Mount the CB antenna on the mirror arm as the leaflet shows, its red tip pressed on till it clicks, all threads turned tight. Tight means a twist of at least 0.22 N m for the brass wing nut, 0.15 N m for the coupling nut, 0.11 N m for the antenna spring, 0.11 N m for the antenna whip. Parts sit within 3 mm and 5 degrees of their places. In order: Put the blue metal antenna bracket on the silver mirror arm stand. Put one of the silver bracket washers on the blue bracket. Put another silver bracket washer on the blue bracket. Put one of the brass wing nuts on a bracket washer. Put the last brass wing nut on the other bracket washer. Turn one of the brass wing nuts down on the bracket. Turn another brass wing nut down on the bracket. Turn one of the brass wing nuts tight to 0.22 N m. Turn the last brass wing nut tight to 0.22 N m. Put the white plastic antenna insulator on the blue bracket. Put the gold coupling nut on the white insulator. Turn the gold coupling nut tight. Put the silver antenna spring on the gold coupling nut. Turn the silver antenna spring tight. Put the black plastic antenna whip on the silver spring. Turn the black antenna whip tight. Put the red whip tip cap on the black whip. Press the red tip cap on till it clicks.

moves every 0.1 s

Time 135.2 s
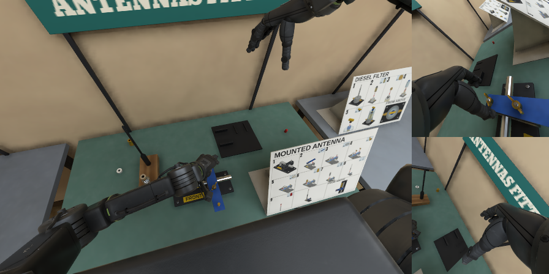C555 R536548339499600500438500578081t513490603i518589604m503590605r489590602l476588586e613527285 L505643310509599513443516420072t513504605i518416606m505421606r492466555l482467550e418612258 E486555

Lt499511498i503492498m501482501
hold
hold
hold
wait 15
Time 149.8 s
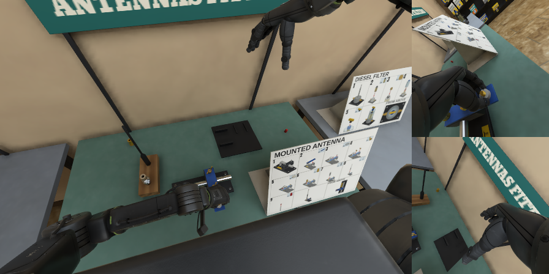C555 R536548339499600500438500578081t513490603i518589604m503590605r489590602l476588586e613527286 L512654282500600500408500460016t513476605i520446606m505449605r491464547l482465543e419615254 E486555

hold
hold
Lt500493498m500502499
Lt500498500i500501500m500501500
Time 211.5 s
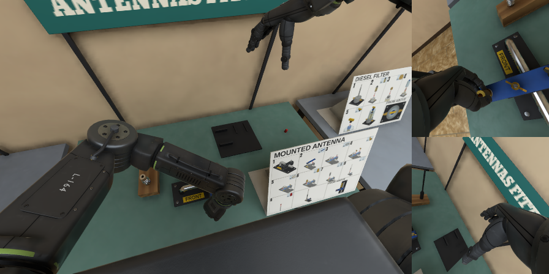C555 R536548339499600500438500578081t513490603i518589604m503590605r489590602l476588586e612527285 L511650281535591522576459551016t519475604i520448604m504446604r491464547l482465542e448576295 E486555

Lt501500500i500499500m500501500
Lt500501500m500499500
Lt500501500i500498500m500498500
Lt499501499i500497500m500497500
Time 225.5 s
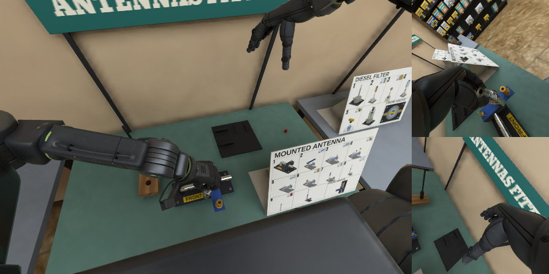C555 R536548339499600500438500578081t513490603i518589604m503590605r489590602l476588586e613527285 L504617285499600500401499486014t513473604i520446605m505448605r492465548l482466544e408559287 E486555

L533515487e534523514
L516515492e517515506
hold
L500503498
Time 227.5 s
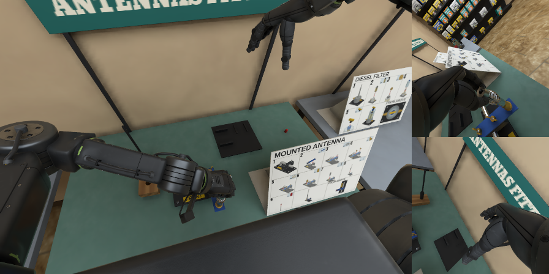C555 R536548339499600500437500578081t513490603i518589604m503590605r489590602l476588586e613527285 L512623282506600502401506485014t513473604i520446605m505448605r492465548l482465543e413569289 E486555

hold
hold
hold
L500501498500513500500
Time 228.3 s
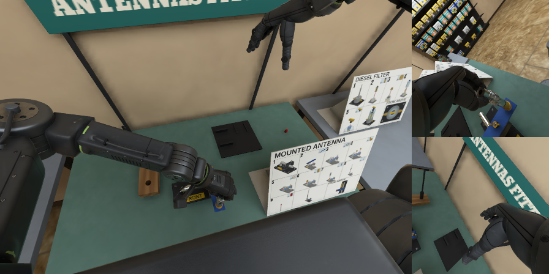C555 R536548339499600499438500578081t513490603i518589604m503590605r489590602l476588586e613527285 L512624281505600500402505519013t512474604i520447605m505448605r492464547l482465543e418557293 E486555

L500501499500538500500
L500500498500528499500
L499500498499516499500
hold
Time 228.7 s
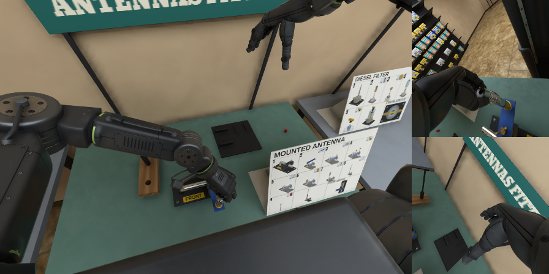C555 R536548339499600500438500578081t513490603i518589604m503590605r489590602l476588586e613527285 L512624282505600498414506550013t513474604i520447605m505449605r492464547l482465543e421557294 E486555

hold
hold
hold
Rt504502501i500502499
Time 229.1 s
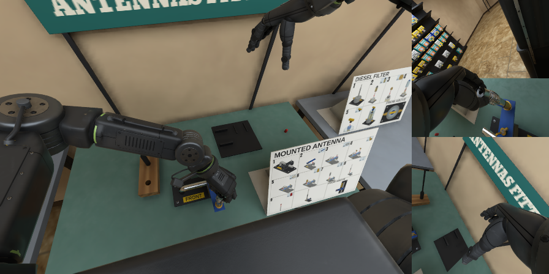C555 R536548339499600500438500578081t513490603i518589604m503590605r489590602l476588586e613527285 L512624282505600498415506552013t513474604i520447605m505449605r492464547l482465543e421557294 E486555

Rt528520501i501511495m500507499r500503499
Rt548546491i503519490m500517496r499510496l498503498
Rt546568474i504528480m500532486r497520490l495506496
Rt516576461m500531483r497523486l492511491
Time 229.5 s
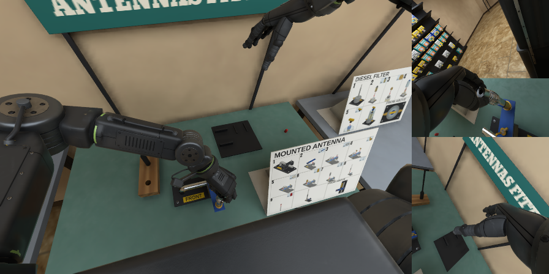C555 R536548339499600500438500578066t559527597i520606595m503607601r488600598l475590585e613527285 L512624282505600498415506552013t513474604i520447605m505449605r492464547l482465543e421557294 E486555

Rt489559466m500517490l492513488
Rm500508493r498513489l495508491
Ri501504495m501504496r499508493
Rt493504498r499505495l499502497
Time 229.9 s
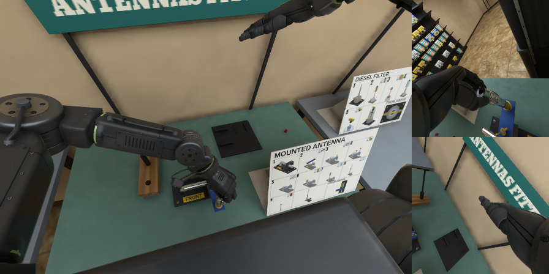C555 R536548339499600500438500578023t550585564i522616587m503627588r486620584l468600576e613527285 L512624282505600498414506552013t513474604i520447605m505449605r492464547l482465543e421557294 E486555

hold
R498502497498502502500t498501500
R497505494494504504500
R496511491488508508500t500501499
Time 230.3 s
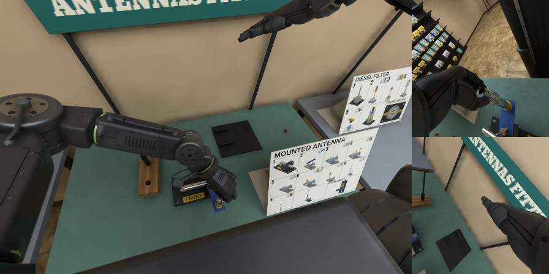C555 R535549338496600496440501580023t547587563i522617586m504629586r485622582l467600575e613528285 L512624282505600498414506552013t513474604i520447605m505449605r492464547l482465543e421557294 E486555

R495515488482512512500
R494519485475517515500t501500499
R493522482469522518500t499500500
R492524479462527520500t501500500e506521499
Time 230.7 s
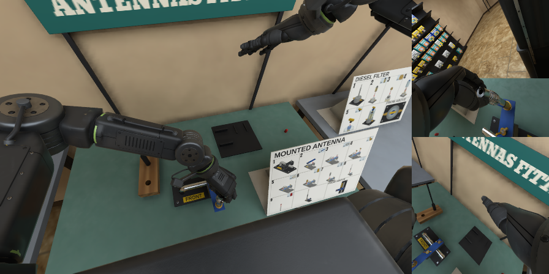C555 R533556333476593471455516588023t547587562i522617586m504629586r485622582l467600575e614531285 L512624282505600498414506552013t513474604i520447605m505449605r492464547l482465543e421557294 E486555

R492524477456532521500t500500501l500501499e508526497
R493524475449536521500i500503497
R494522475442540520500l500500499
R496521475436544518500i500503497
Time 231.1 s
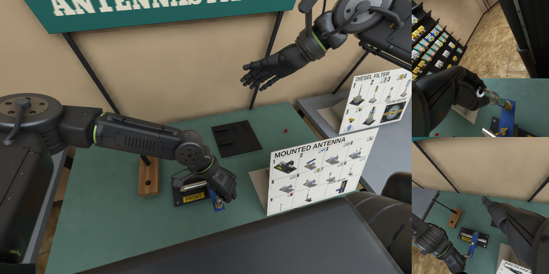C555 R530562324439556444482559579024t547587563i522619583m504629586r485622582l467600575e617540283 L512624282505600498414506552013t513474604i520447605m505449605r492464547l482465543e421557294 E486555

R499519477429547515500i500502497
R502518480423548512500i501502497l499503497
R506518482417549509500
R510518484412548505500
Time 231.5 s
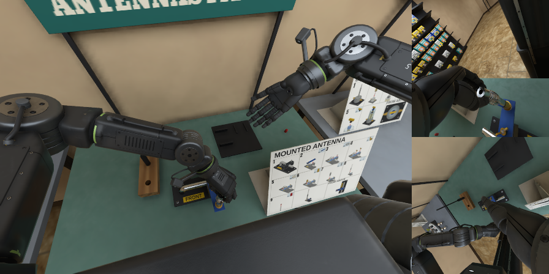C555 R529567319406500465496600509024t547587563i523619583m504629586r485622582l467602574e621547276 L512624282505600498415506552013t513474604i520447605m505449605r492464547l482465543e421557294 E486555

R515519485407546502500l500500499e511515469 Le500501501
R519519486402544500500l500500499e510509467 Le501501501
R522519485399541499500l500501498e510503465
R525518484397537499500e509498464
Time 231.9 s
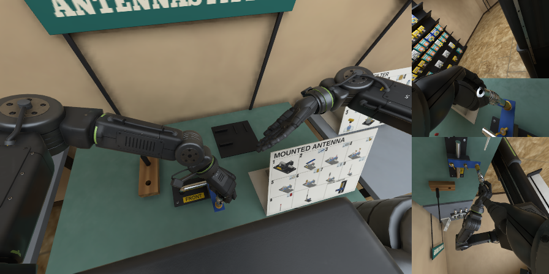C555 R536574317403492525475555420024t547587563i523619583m504629586r485622582l467602572e625553265 L512625282505600498415506552013t513474604i520447605m505449605r492464547l482465543e421558294 E486555

R527516483396533500500e507492464 Le501501501
R528513482396529502500
R528509482396525505500
R528504484399522508500
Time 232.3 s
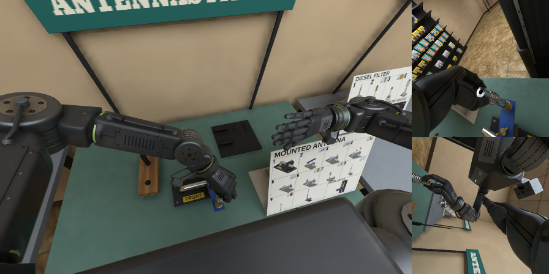C555 R545578312416534541447452431024t547587563i523619583m504629586r485622582l467603571e626548252 L512624282505600498415506552013t513474604i520447605m505449605r492464547l482465543e421557295 E486555

R529501486402520511500
R529497489407519514500e497469476
R529494492412518518500e495467480
R528492496419517520500e494466484
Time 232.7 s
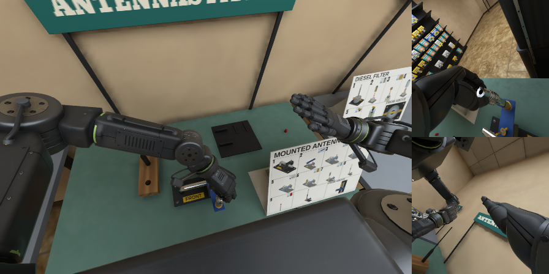C555 R555579308414549512454414521024t547587563i523619583m504629586r485622582l467603571e626539243 L512624282505600498415506552013t513474604i520447605m505449605r492464547l482465543e421557295 E486555

R528492499425516522500e493468487
R527491502432515523500e492469491
R526491504440515523500e491470494
R525492506447515522500 Li498510496m500508497r499499500
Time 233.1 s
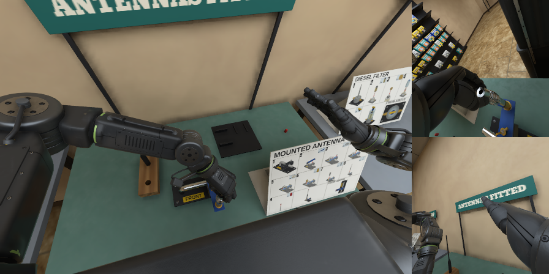C555 R564575309404528497482448584024t547587563i523619583m504629586r485622582l467603571e623529240 L512624282505600498415506552013t513474604i520447605m505449605r492464547l482465543e421557295 E486555

R523493506455514520500
R520495506462512519500
R517496505469511516500
R514497504476509513500
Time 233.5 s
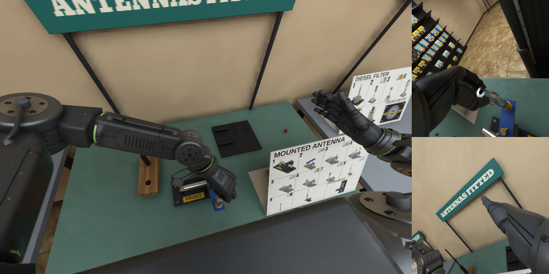C555 R571573312400507503502487599024t547587563i523619583m504629586r485622582l467603571e620521239 L512624282505600498415506552013t513474604i520447605m505449605r491464547l482465543e421557295 E486555

R510497503483507510500
R506498501489504506500
hold
R500498499498501501500
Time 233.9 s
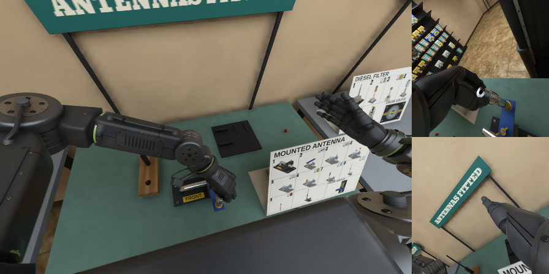C555 R573573313400500507507500600024t547587563i523619583m504629586r485622582l467603571e619519239 L512624282505600498415506552013t513474604i520447605m505449605r491464547l482465543e421557295 E486555

hold
R499499498
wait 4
R498498497
R497498497
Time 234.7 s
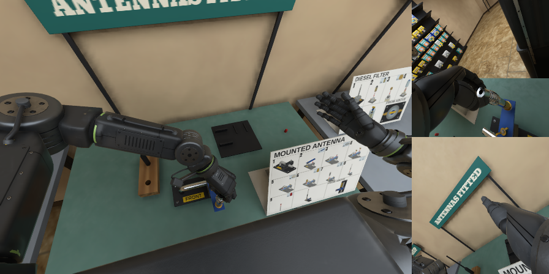C555 R573572312400500508508500600024t547587563i523619583m504629586r485622582l467603571e619518238 L512624282505600498415506552013t513474604i520447605m505449605r491464547l482465543e421557295 E486555

hold
hold
hold
R492508482500499500500 Lt502487496i499508497m500507497
R486518465500498500500 L499501498t501494499i499503499m500503499
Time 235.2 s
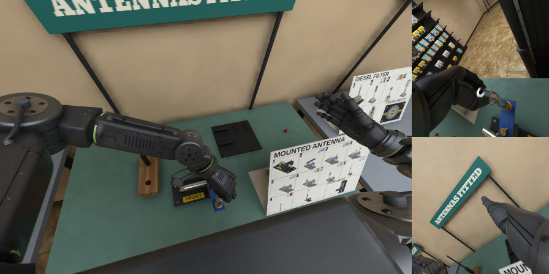C555 R573573311400500507507500600024t547587563i523619583m504629586r485622582l467603571e619518238 L512624282505600498415506552014t513474604i520447605m505449605r491464547l482465543e421557295 E486555

R480526451500497500500 Lt500501500i500499500m500499500
R478529445500496500500 Lt500501500i500499500
R476530443500495500500 Lt500502500i500498500m500498500
R476531443500495499500 L500498499500499500500t500502500i500498500m500497500
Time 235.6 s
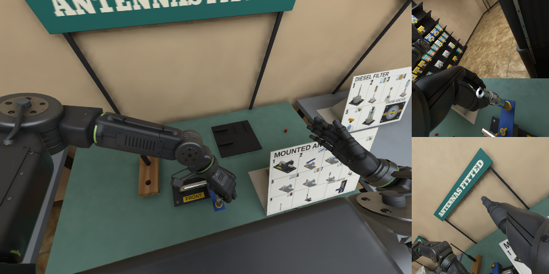C555 R566582295400499505505500600024t547587563i523619583m504629586r485622582l467603571e620519238 L512624282505600498415506552017t512476605i520445605m505447605r491464547l482465543e421557295 E486555

R475532444500494499500 L500485499497494502500t500504500i500496500m500495500
R473534446500494500500 L499470499494486503500t500509500i500491501m500489500r500500503l500501501
R469537450500494500500 L495464499489477505500i500493500m500491500r500502505l501502504
R464539456500493500500 L490466499485469506500t500505500m500494500r501503505l500501503e483468493
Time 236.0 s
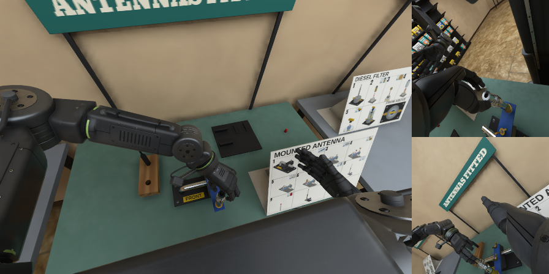C555 R558593278400499500500500600024t547587563i523619583m504629586r485622582l467603571e623527243 L512617282503600493409506540033t512483605i520438605m505438605r491464549l482466544e420552295 E486555

R458541467500493499500e512558543 L482477497481465505500i500499500r500502504l501501505e477472488
R454543478500493499500e506567555 L475486496480463504500r500499503
R450543492500493499500e499571557 L470494494479463501500r500499503l501501503
R448543504500494499500 L468498494479462500500r500500502
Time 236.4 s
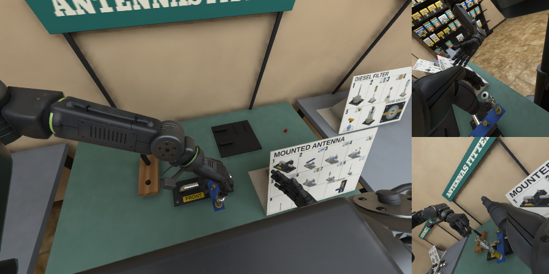C555 R544607270400499493493500600024t547587563i523619583m504629586r485622582l467603571e626548259 L505611281505596473400505499036t512485605i520437605m505436605r491465554l482467549e411543290 E486555

R447540516500494499500 L468500493479462497500l500500501
R448538523500495498500 L468501493480462495500l500500501
R449535527500495498500 L469503492481463493500e456505465
R448534528500496498500 L470505491481463491500e447533453
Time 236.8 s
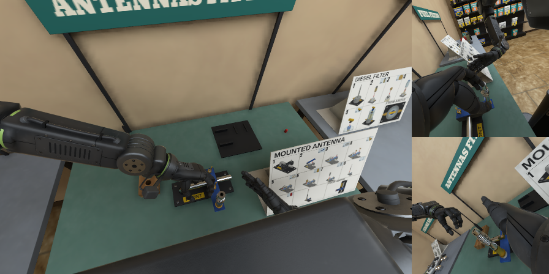C555 R527620277401499487487500599024t547587563i523619583m504629586r485622582l467603571e620569272 L496612279525587458410504456036t512485605i520437605m505436605r491466555l482467550e398540281 E486555

R446533527500496499500 L471508491482463489500
R444530522500497499500 L472512491483462487500
R447523509500498499500 L473517491485462485500
R454515496500498499500 L476521491487462484500
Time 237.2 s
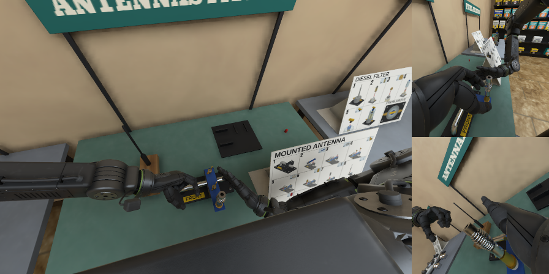C555 R510630284402499482482500598024t547587563i523619583m504629586r485622582l467603571e610584282 L488614276555573459437503423036t512485605i520437605m505436605r491466555l482467550e381560259 E486555

R470508491 L480524492490465484500
R485503493 L485525493492467485500
L489526494494470486500
L491525495495472486500
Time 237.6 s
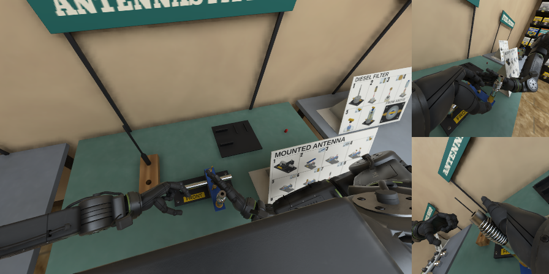C555 R502632283402500481481500598024t547587563i523619583m504629586r485622582l467603571e606591284 L484621275579557477471502404036t512485605i520437605m505436605r491466555l482467550e377579232 E486555

L493525496497473486500
L494525495498474486500
L494528495500473486500
L494530494500472486500
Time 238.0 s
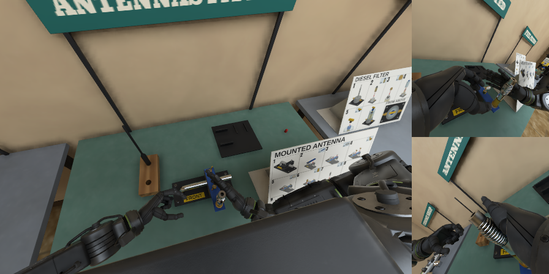C555 R502632283402500481481500598024t547587563i523619583m504629586r485622582l467603571e606590284 L482629275590543500499501400036t512485605i520437605m505436605r491466555l482467550e385592208 E486555

L494526495500476489500
L495517496
hold
hold
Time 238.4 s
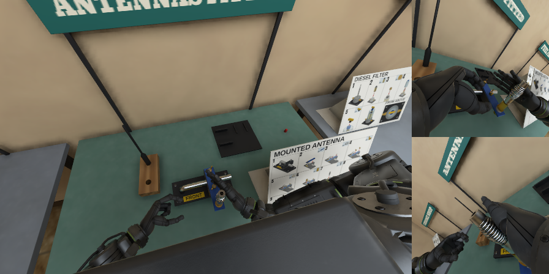C555 R502632283402500481481500598024t547587563i523619583m504629586r485622582l467603571e605590284 L480635274592535518519500402036t512485605i520437605m505436605r491466555l482467550e398599190 E486555

L500501502
hold
hold
hold
